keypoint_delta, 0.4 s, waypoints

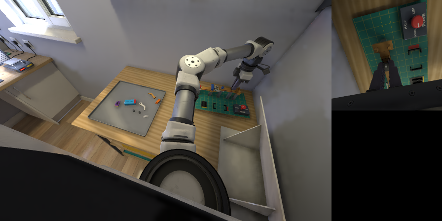R 408 450 502, -1 100 0, -23 0 -97, 11. Base. Head 18 54. Camera 571, 0 81 59, 100 0 0

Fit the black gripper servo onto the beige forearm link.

R502511499498500490503500510 B500500500
